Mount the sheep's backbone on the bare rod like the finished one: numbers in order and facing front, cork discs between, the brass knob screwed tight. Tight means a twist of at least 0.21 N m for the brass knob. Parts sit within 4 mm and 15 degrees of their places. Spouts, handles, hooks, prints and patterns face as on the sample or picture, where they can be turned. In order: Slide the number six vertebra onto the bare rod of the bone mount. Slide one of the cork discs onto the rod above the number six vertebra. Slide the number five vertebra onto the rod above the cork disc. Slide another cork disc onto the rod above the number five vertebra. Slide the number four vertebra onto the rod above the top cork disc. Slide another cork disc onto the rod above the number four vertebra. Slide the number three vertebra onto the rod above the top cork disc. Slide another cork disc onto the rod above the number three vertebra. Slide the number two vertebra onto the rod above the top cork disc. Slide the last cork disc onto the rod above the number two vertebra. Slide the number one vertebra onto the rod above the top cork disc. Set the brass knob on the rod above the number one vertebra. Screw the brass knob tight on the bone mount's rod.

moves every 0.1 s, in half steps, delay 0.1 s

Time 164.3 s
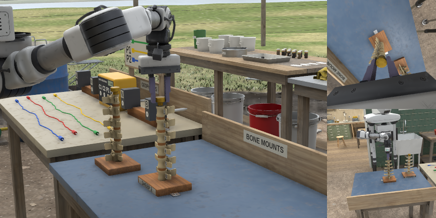C512 R495577621500600500401500490029e469521534

R498502496500622500500e501508497
R498502496498620501500
R498502496498620501500e503506501
R496502497498620501500
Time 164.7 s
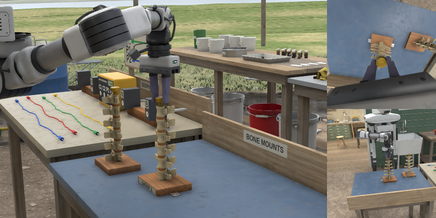C512 R495577621500600501430499572029e469520534

R496502497498620501500e500500500
R496502497500620500500e500502500
R497502499500620500500e502506499
R497502499500620500500e502506499
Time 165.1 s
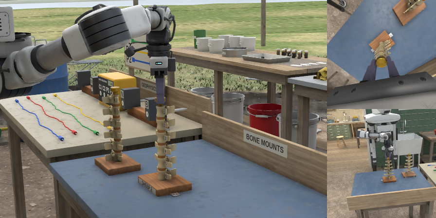C512 R495577621500600501512499599029e469520534

R497502499501620502500e502506499
R497502499501620502511e501506497
R497502499500620500500
R498502501500612500500
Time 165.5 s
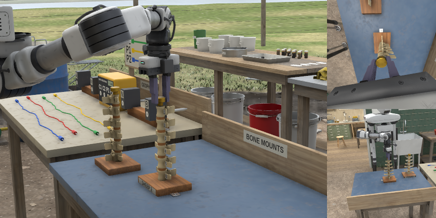C512 R495577621500600501579499562029e469521534

R498502501500572500500
hold
R500498500500504500500
hold
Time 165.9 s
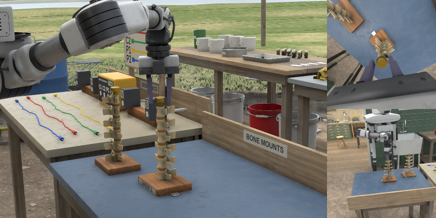C512 R495578621500600501600500501040e467517534

R500500500
hold
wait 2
R500500500500450500500e506514499
R500500500500400500500
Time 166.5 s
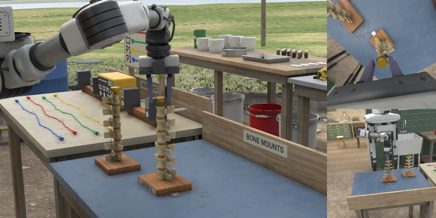C512 R495577621500600501600500501040e467517534

R500500500500382500500e517546498
R500500500500380500500e513538500
R500500500500380500500
R500500500500380500500
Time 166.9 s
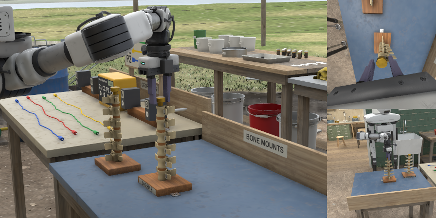C512 R495577621500600501569499573040e470525533

R500502500498380501500e514538504
R500500500500378500500
R500500500500378500500e504516500
R500500500500380500500e498490501
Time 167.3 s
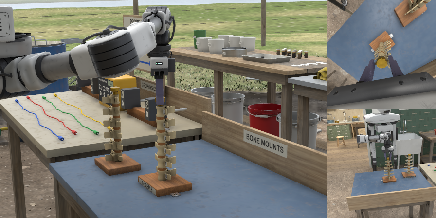C512 R495577621500600501486499599040e473534534

R500500500500380500500
R500500500500380500500e499494503
R500500500500380500500e498492501
R500498500499380498500e500498500
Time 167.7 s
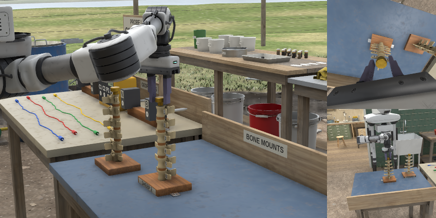C512 R495578621499600501414499551040e473534534

R500500500500380500500e500498500
R502500499500380500500e500500500
R500500500500380500500e500500500
R500500500500378500500e500500500
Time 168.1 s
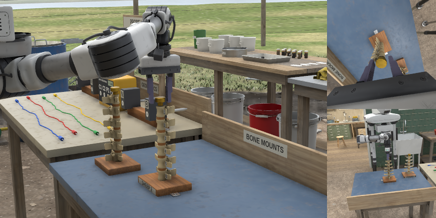C512 R495577621500600500406500465040e473534534

R500500500500378500500e502508499
R500500500500380500500e498492501
R500500500500380500500e498492501
R500500500500380500500e503510501
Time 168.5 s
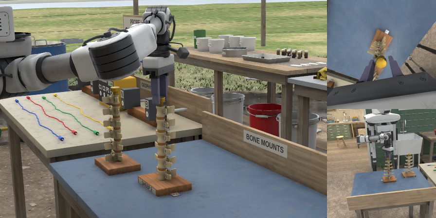C512 R495577621500600500469500405040e473533534

R500500500500380500500e499500498
R500500500500380500461e499500498
R500500500500380500500e504518500
R500500500500386500500
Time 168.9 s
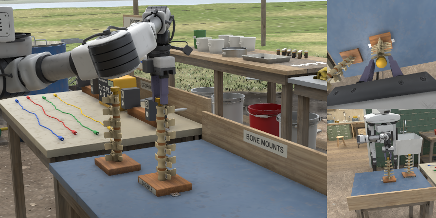C512 R495577621500600500555500416040e473534534

R500500500500428500500e504520500
R500502500500474500500
R500500500
hold
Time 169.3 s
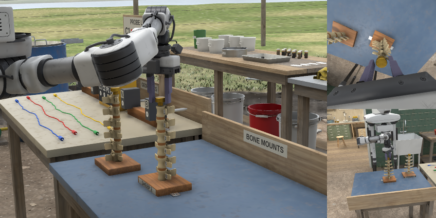C512 R495577621500600500590500457040e474538534

hold
hold
R500500500500550500500e496486497
R500500500500600500500e493474495
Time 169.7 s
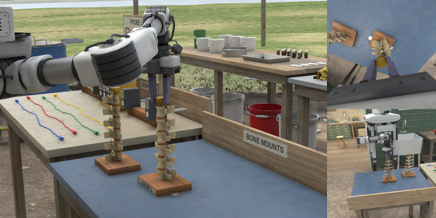C512 R495577621500600500590500457029e474538534

R500500500500620500500e490468494
R500500500500620500500e488464495
R500500500500620500500e487460498
R500500500500620500500
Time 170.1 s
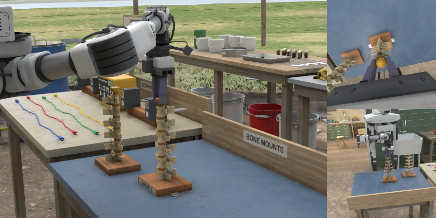C512 R495577621500600500531500405029e472531534

R500500500500620500500e487464498
R500500500500620500500e484456500
R501500497500622500500
R501500497499622498500e495488498
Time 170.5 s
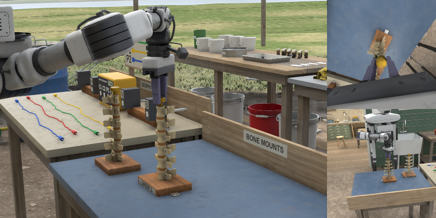C512 R495577621500600500446500416029e470523534

R501500497499620498500
R499500498500620500500e502506499
R499500498500620500500
R498500496500620500500e501506497
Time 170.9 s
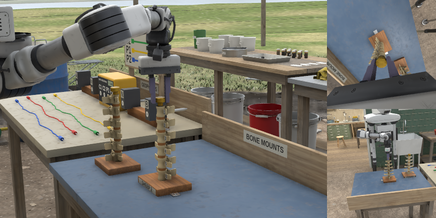C512 R495577621500600500400500490029e469521534

R498500496500622500500
R498500496500622500500e502508499
R498500496498620501500
R496500497498620501500e503508501
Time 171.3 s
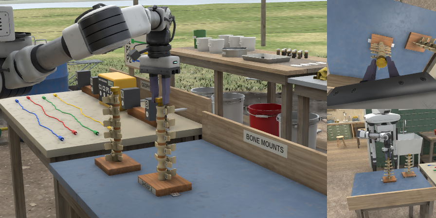C512 R495578621500600501430499572029e469521534

R496500497498620501500
R496500497498620501500e501500502
R497500499500620500500e500500500
R497500499500620500500e502506499
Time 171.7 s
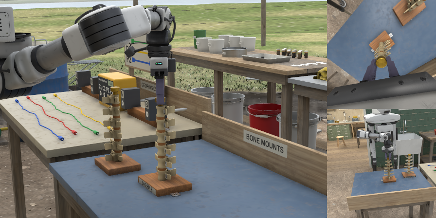C512 R495578621500600501512499599029e469521534

R497500499500620500500e500500500
R497500499500620500511
R497500499500620500500
R498500501500612500500
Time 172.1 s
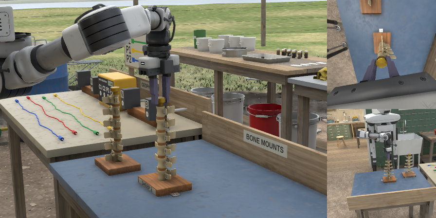C512 R495578621500600501585499553029e468520534

R498500501500572500500e496488502
hold
hold
hold
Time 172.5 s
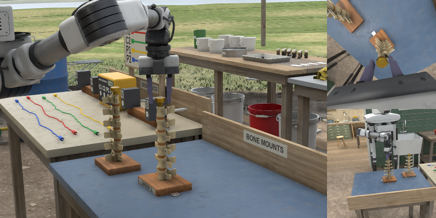C512 R495578621500600501600500501040e467516534

hold
hold
R500500500500450500500
R500500500500402500500e513540495
R500500500500382500500
